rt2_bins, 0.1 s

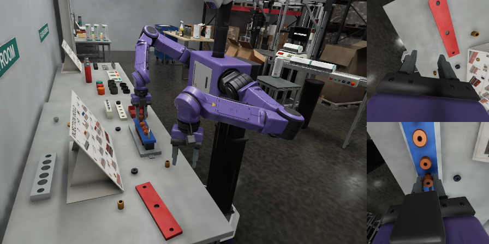R 426 -52 104, 0 0 -100, 100 0 0, 27. L 401 470 179, 1 0 -100, 88 -48 0, 54. Base. Camera 677 1049 635, -37 -82 -44, -93 37 8

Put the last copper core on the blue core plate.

0 128 128 127 128 128 128 208 128 128 128 128 128 128 109 128 128 128
